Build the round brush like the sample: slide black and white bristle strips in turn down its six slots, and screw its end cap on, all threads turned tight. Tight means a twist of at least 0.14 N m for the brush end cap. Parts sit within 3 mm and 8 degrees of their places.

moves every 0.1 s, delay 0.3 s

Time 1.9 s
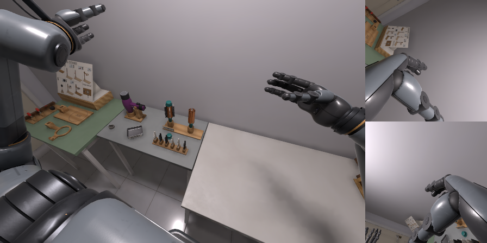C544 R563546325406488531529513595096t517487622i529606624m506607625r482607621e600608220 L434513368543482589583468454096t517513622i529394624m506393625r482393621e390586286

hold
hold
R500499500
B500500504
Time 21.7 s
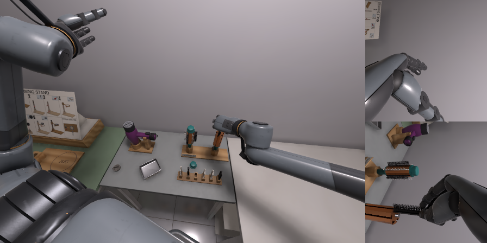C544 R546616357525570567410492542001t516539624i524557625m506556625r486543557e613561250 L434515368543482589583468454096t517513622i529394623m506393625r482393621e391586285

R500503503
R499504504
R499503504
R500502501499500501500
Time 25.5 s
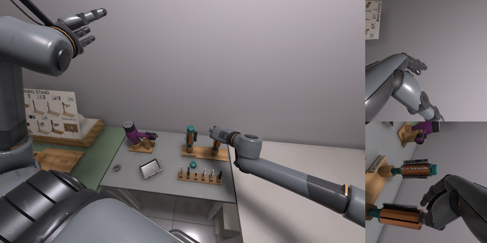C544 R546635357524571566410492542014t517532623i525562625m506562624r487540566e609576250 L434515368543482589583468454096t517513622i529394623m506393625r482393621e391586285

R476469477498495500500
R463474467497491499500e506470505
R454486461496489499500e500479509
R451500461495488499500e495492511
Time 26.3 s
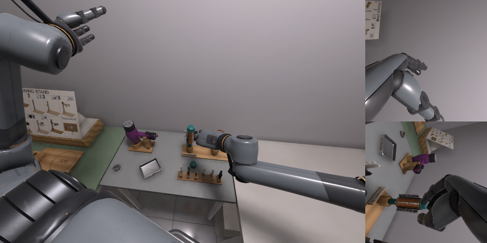C544 R523622338512575565403495524017t517530623i525564625m506563624r487540566e612563253 L434514368543482589583468454096t517513622i529394623m506393625r482393621e391585285

R469551475496488499500e482530506
R474550478496489499500e482529504
R480542484497492500500e484523503
R487531489498494500500e488517501
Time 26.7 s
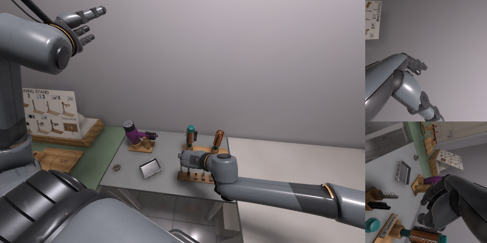C544 R505641325502578562400497507017t517530623i525564625m506563624r487540566e605573257 L434514368543482589583468454096t517513622i529394623m506393625r482393621e391586285

R494516494e494509500
R498505497
R500500500
hold
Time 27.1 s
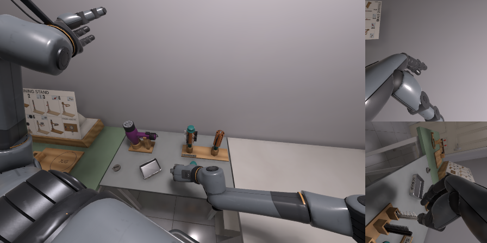C544 R497657318496581559400498496017t517530623i525564625m506563624r487540566e598584258 L434514368543482589583468454096t517513622i529394623m506393625r482393621e391586285

R500501502
R500510509499500500500
R500519516498500501500
R499522518
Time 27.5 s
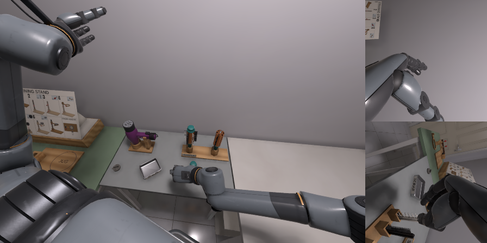C544 R497658319495581559400497496017t517530623i525564625m506563624r487540566e598585258 L434514368543482589583468454096t517513622i529394623m506393625r482393621e391586285

R499521516
R499513509
R500504503
hold
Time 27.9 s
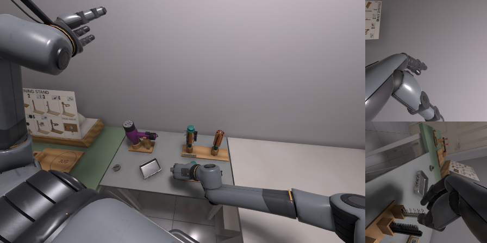C544 R497665325495582557400496496017t517530623i525564625m506563624r487540566e594587260 L434514368543483589583468454096t517513622i529394623m506393625r482393621e391586285

Rt500502500i500497500m500497500
Rt500505500i499494500m500495500
hold
Rt500504500i499494500m500495500
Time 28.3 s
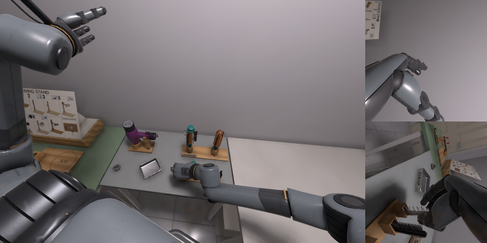C544 R497667326495582558400496496017t517530623i525564625m506563624r487540566e592589261 L434514368543482589583468454096t517513622i529394623m506393625r482393621e391586285

Rt500504500i499494500m500495500
Ri499494500m500495500
Rt500502500i500495499m500495500
Rt500503499i500497499m500499499
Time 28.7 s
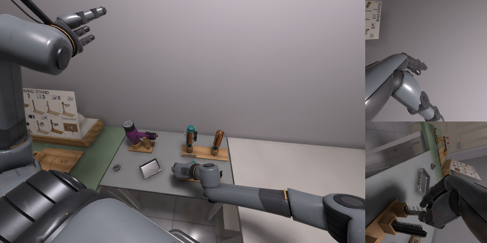C544 R497667326495582558400496496005t517535623i524556625m506557625r487540566e592589261 L434514368543482589583468454096t517513622i529394623m506393625r482393621e391586285

Rt501507497i500496498m500498498r500500498
Rt501509497r500500497
Ri500495498m500497498
Rm500497499r500500497
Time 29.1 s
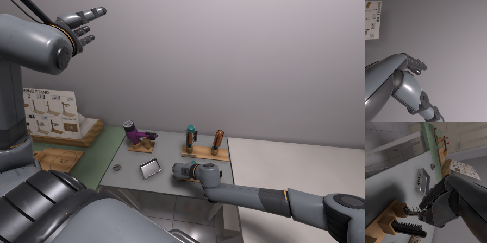C544 R497667326495582558400496496003t517535624i524554625m506555625r487540566e592589261 L434514368543482589583468454096t517513622i529394623m506393625r482393621e391586285

Rr500500497
hold
Rr500500497
R500498500
R500488500
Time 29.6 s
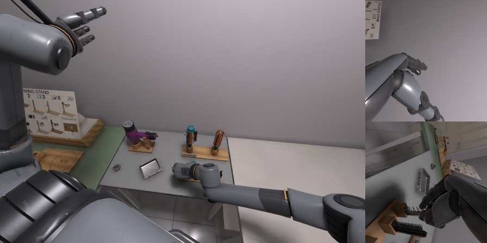C544 R497667326495582558400496496002t517536623i524554625m506555624r487540562e592589261 L434514368543482589583468454096t517513622i529394623m506393625r482393621e391586285

R500475500500501500500r500501498
R500462502500506500500
R500453506500513500500
R499450512500520500500r500501499
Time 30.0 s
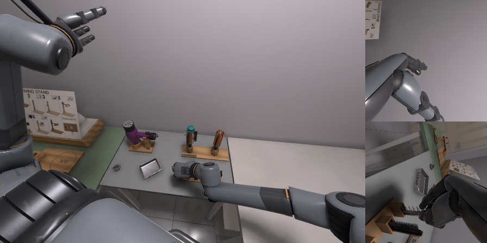C544 R497664326495582558400496496002t517536623i524554625m506555624r487540559e592587261 L434514368543482589583468454096t517513622i529394623m506393625r482393621e391586285

R500451517500525500500
R505453520500527500500e493494509
R511455521500528500500e493492510
R518457522500528500500e493491510
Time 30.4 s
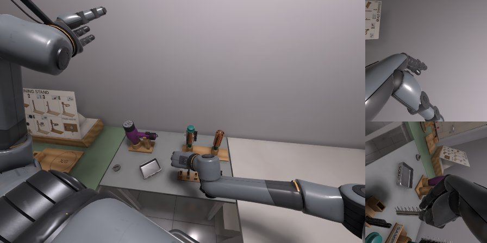C544 R497644330508582557402496518002t517536623i524554625m506555624r487542558e595581263 L434514368543482589583468454096t517513622i529394623m506393625r482393621e391586285

R523460522500528500500e493491510
R528463522501528500500e494490509
R531465522501528500500
R533469523500528500500
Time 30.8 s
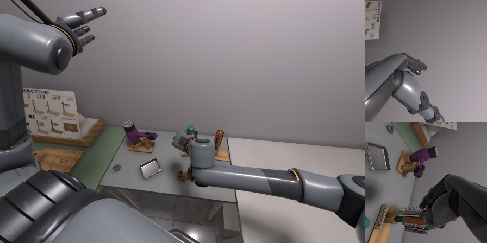C544 R504626339529582549417497556002t517536623i524554625m506555624r487542557e593578267 L434514368543482589583468454096t517513622i529394623m506393625r482393621e391586285

R535473525500528499500
R538481528500528499500
R539490530500528500500e488492510
R538500531500526500500
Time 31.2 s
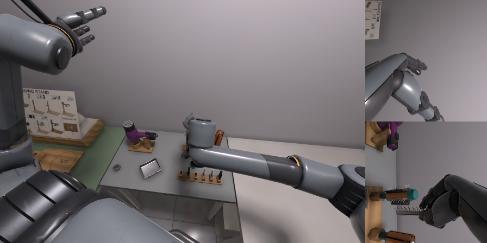C544 R520610349548582531451497587002t517536623i524554625m506555624r487542557e589573272 L434514368543482589583468454096t517513622i529394623m506393625r482393621e391586285

R534507529500523499500
R527511523500516499500
R519511516501509500500
R510507508501504500500
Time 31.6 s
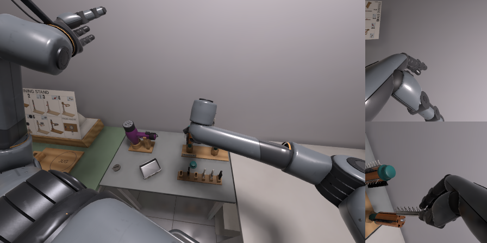C544 R535609359556582512483497599002t517536623i524554625m506555624r487542557e585571274 L434514368543482589583468454096t517513622i529394623m506393625r482393621e391586285

hold
R500500500
hold
R500501500
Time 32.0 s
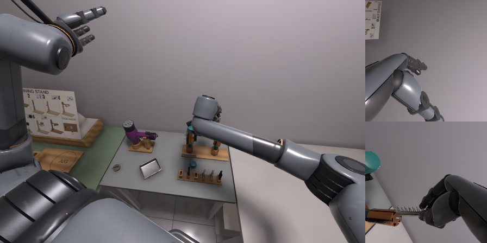C544 R542612365557582505496497600002t517536623i524554625m506555624r487542557e582572276 L434514368543483589583468454096t517513622i529394623m506393625r482393621e391586285

R500504499501499499500
R500507498502499499500
R501507498503499499500
R501506499
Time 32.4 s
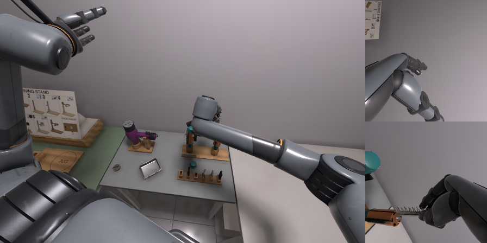C544 R542612365557582505495497600002t517536623i524554625m506555624r487542557e582572276 L434514368543482589583468454096t517513622i529394623m506393625r482393621e391586285

R501503500
hold
hold
hold
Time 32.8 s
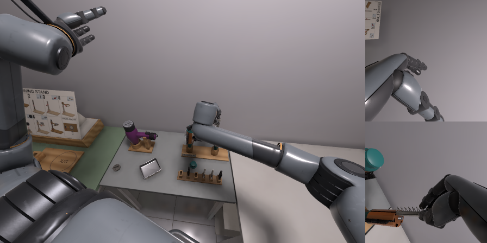C544 R542615365558581508494494600002t517536623i524554625m506555624r487542557e582573275 L434514368543482589583468454096t517513622i529394623m506393625r482393621e391586285

R501501500
R502502501
R503504501
R503504501
R502503501
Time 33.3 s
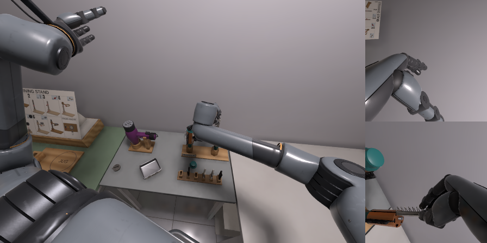C544 R542615365558581508494494600002t517536623i524554625m506555624r487542557e582574275 L434514368543482589583468454096t517513622i529394623m506393625r482393621e391586285

R499502500
R498503499
R499504499
R500505499
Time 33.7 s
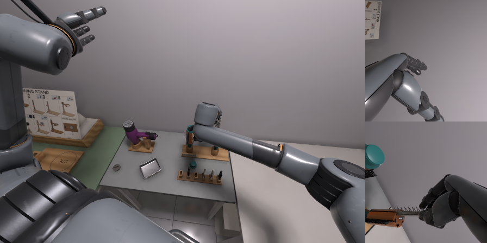C544 R543617365558581508494494600002t517536623i524554625m506555624r487542557e583574275 L434514368543482589583468454096t517513622i529394623m506393625r482393621e391586285

R500505500
R500503500
hold
hold
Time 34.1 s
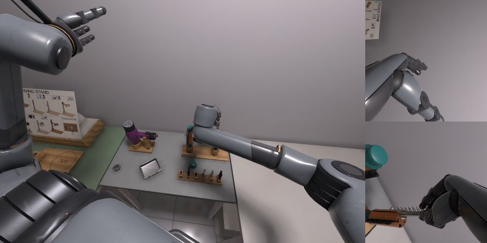C544 R542619365558581508494494600002t517536623i524554625m506555624r487542557e582575275 L434514368543482589583468454096t517513622i529394623m506393625r482393621e391586285

R500506499
R500512499501500500500
R500518500e498504499
R500521500
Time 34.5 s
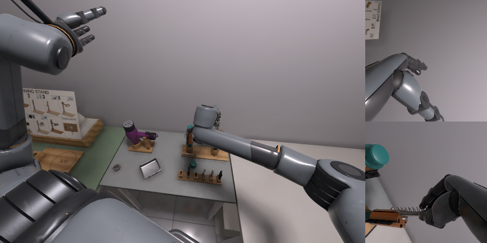C544 R542619365558581508494494600002t517536623i524554625m506555624r487542557e582575275 L434514368543482589583468454096t517513622i529394623m506393625r482393621e391586285

R500522500
R499521500
R500516500
R500511500t501506499i500496499r500501499
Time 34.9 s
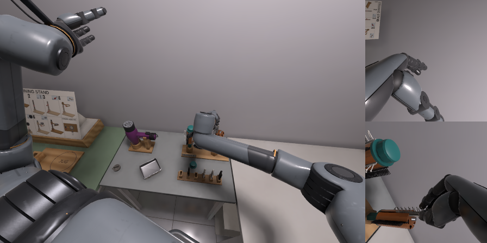C544 R542628365558581509494493600002t517536623i524554625m506555624r487542557e581578274 L434514368543482589583468454096t517513622i529394623m506393625r482393621e391586285

Rt500502500i500499500m500499500r500500499
Rt500499500i500501500m500501500r500499500
Rt500499500m500501500r500499501
Rt500498500i500502500m500502500
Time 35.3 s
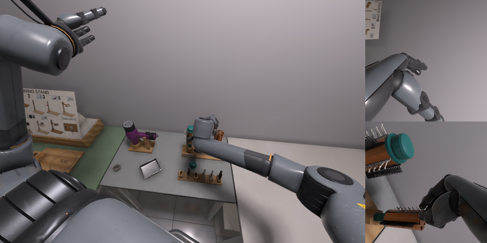C544 R542634365558581509494493600002t517536623i524555625m506555624r486543557e580581273 L434514368543482589583468454096t517513622i529394623m506393625r482393621e391586285

Rt500498500i500503500m500503500
Rt500496500i500503500m500504500
Rt500498500i501505500m500504500r500500503
Rm500503500r500499505
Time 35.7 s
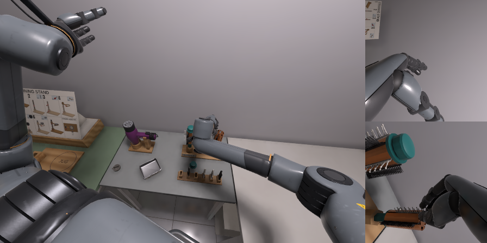C544 R542634365558581509494493600006t517534624i524556625m506557625r487542557e580581273 L434514368543482589583468454096t517513622i529394623m506393625r482393621e391586285

Rr500499505
Rr500499505
Rr500500504
Ri500500499r500500503
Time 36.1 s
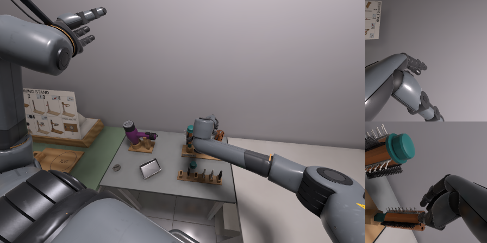C544 R542634365558581509494493600013t517532624i525562625m506561625r487541562e580581273 L434514368543482589583468454096t517513622i529394623m506393625r482393621e391586285

Rr500500502
hold
R500498499t500498500i500502500m500502500
R496488497499499500500
R491477494498496502500
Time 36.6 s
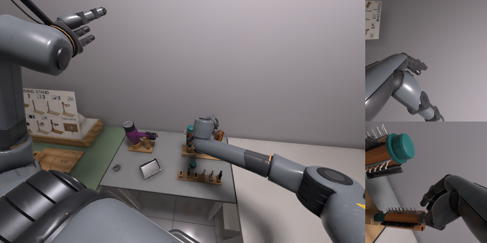C544 R542634365558581509494493600013t517532624i525562624m506561625r487540566e580581273 L434514368543482589583468454096t517513622i529394623m506393625r482393621e391586285

R486472487496488505500
R482473480493479507500e528486491
R479481473491475509500e530488488
R478490469490473510500
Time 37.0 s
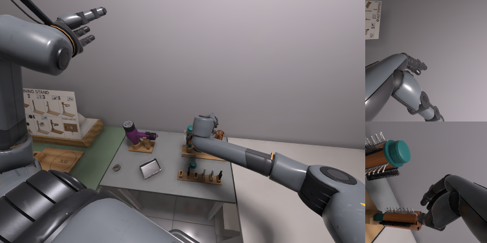C544 R540629364557582509492494599017t516530624i525563624m506563625r487540566e581579273 L434514368543482589583468454096t517513622i529394623m506393625r482393621e391586285

R477501467489473510500
R477508468489473510500
R478516470489472511500
R480522473489472511500
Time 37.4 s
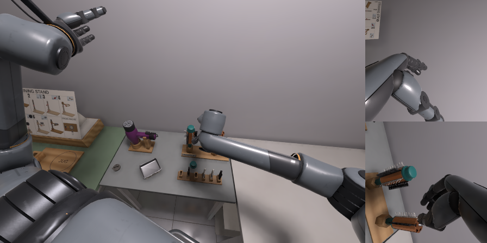C544 R531621354542589517458502591017t516530624i525563624m506563625r487540566e593575268 L434514368543482589583468454096t517513622i529394623m506393625r482393621e391585285

R482527476489473511500
R484531478489473511500
R486534481489472511500
R487536484489472510500
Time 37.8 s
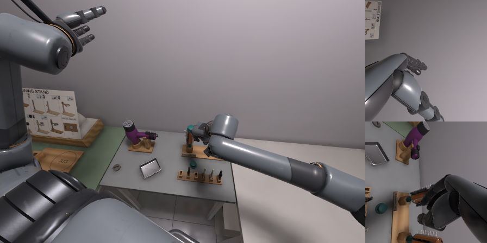C544 R521627341521597516425505566017t516530624i525563624m506563625r487540566e600575262 L434514368543482589583468454096t517513622i529394623m506393625r482393621e391585285

R488536486489474510500
R488533488490476509500
R491527490492481508500
R493521492495487506500
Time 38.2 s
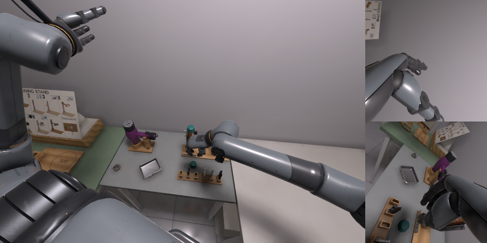C544 R513640332501600505405500530017t516530624i525563624m506563625r487540566e598576263 L434514368543482589583468454096t517513622i529394623m506393625r482393621e390585285

R497512495498493503500
R499504498
hold
hold
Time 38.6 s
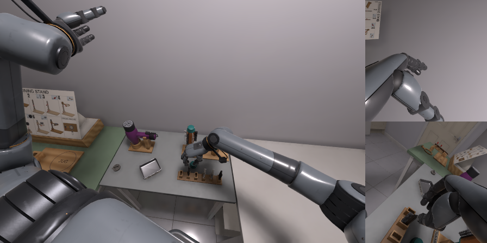C544 R509652327490599493401490503017t516530624i525563624m506563625r487540566e590584265 L434514368543483589583468454096t517513622i529394623m506393625r482393621e391585285

R499512501499500500500
R497525501498500500500
R496529499
R497524498
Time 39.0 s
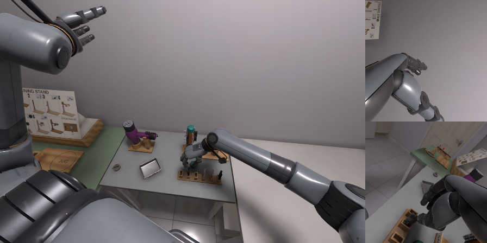C544 R508653327489599492401489501017t516530624i525563624m506563625r487540566e589584266 L434514368543482589583468454096t517513622i529394623m506393625r482393621e391585285

R499514498
hold
hold
Rt500504500i500498500m500497500
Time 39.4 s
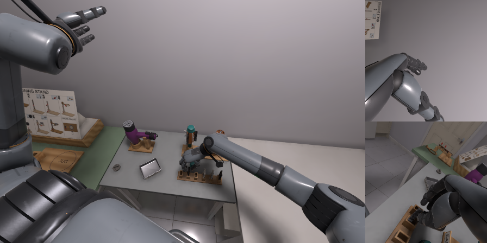C544 R507664326489599490401489501017t516530624i525563624m506563625r487540566e584589266 L434514368543483589583468454096t517513622i529394623m506393625r482393621e391585285

Rt500506500i500496500m500495500
Rm500495500
R500500500t500505500i500496500m500494500
Rt500505500i500496500m500494500
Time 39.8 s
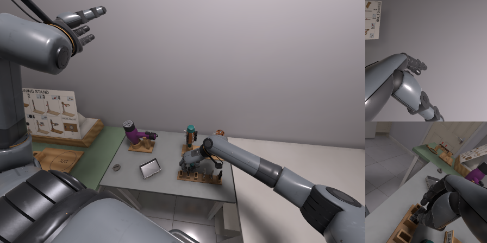C544 R507665326489599490401489501016t516530624i525563624m506563625r487540566e584590266 L434514368543482589583468454096t517513622i529394623m506393625r482393621e391585285

Rt500505500i500496500m500494500
Rt501500500i500495500m500499499
Rt500502499i500499500m500498499
Rt501507498i500499499m500496498r500500499
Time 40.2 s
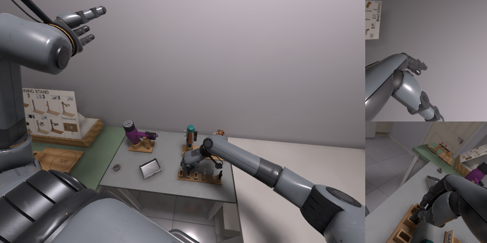C544 R507665326489599490401489501004t516536624i525558625m506556625r487540566e584590266 L434514368543482589583468454096t517513622i529394623m506393625r482393621e391585285

Rt501511497i500498499m500495498r500500497
Ri500497499m500495498
R500498500r500500497
R500488500r500500497e505492502
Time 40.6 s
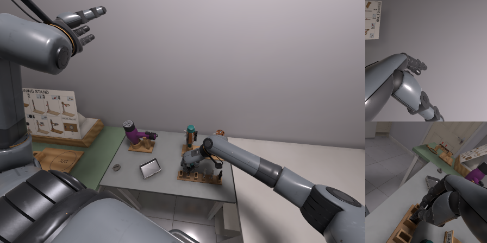C544 R507665326489599490401489501003t517537624i524557625m506555625r487540566e584590266 L434514368543482589583468454096t517513622i529394623m506393625r482393621e391585285

R501476501500502500500e511486502
R501465502500508500500r500500497
R501459504500516500500
R502459506500525500500i500496498r500500497
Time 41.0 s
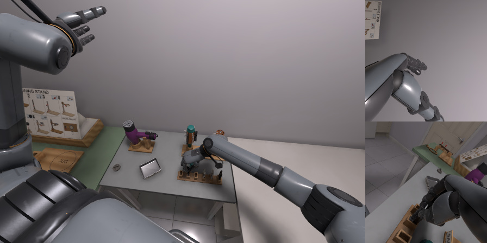C544 R507662326489599490401489501001t517538624i524557625m506555625r487540562e586587266 L434514368543482589583468454096t517513622i529394623m506393625r482393621e391586285

R502463510500531500500
R502466512500532501500
R503466513500532501500t500508497r500501499
R506467514500533501500
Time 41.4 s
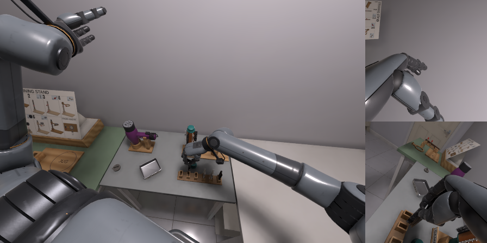C544 R508647329488599493403490523001t517538624i524557625m506555625r487540559e594581264 L434514368543482589583468454096t517513622i529394623m506393625r482393621e391586285

R510469515501534501500
R514471516501534501500r500501499
R516472516500534501500
R518473516500533500500
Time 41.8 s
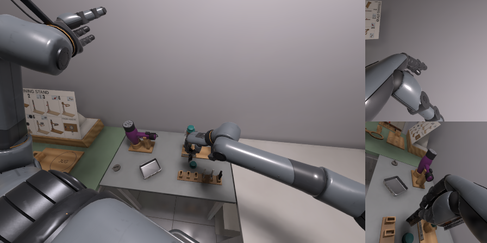C544 R510633334486599499425490565001t517538624i524557624m506555625r487541558e601578260 L434514368543482589583468454096t517513622i529394623m506393625r482393621e391586285

R519474517500533500500
R521476517500534500500
R523477517500534500500e489499512
R524479518500533500500e487496515
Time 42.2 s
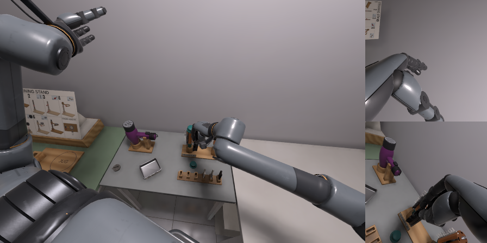C544 R516621341487599507465489593001t516538623i524557624m506555625r487542557e600582257 L434514368543482589583468454096t517513622i529394623m506393625r482393621e390586285

R524481519500533500500e484495517
R525486521500534499500e481495519
R526490522499534499500e479495519
R527495524499533500500e476495519
